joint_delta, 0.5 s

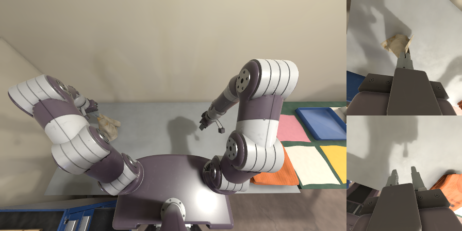R joints 5 11 26 125 19 14 -60, 347 -193 1031, 8 7 -99, 60 -80 -1, 38. L joints 42 19 34 81 8 37 -30, 407 480 1075, 17 4 -98, 31 -95 1, 2. Torso joints 816. Base. Head 0 57. Camera 11 1 1678, 54 0 -84, 0 -100 0

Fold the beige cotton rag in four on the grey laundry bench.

R506456580448625507291500 L432349498615504492694502 B500500500
